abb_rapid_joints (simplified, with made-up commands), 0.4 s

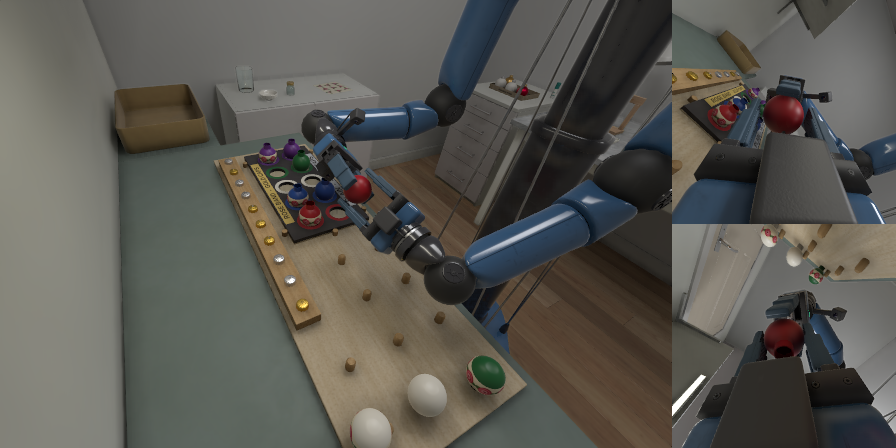R joints 29 1 88 84 -99 43, 473 -180 184, 34 94 -10, -69 17 -71, 53. L joints -23 19 52 106 -76 -66, 474 -175 183, -7 -98 17, -69 17 71, 64. Torso joints 808. Base. Camera 836 130 511, -53 -53 -66, -74 67 7
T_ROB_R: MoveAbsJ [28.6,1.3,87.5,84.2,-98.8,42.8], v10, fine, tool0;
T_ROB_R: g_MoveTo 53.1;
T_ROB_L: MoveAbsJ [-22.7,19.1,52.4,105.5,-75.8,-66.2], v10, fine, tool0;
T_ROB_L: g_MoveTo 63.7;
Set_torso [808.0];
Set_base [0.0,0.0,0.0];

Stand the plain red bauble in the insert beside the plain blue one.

T_ROB_R: MoveAbsJ [29.2,1.5,87.5,84.2,-99.3,42.8], v20, fine, tool0;
T_ROB_R: g_MoveTo 47.4;
T_ROB_L: MoveAbsJ [-22.2,19.0,52.8,105.3,-76.2,-65.9], v10, fine, tool0;
T_ROB_L: g_MoveTo 75.1;
Set_base [0.0,0.2,0.0];
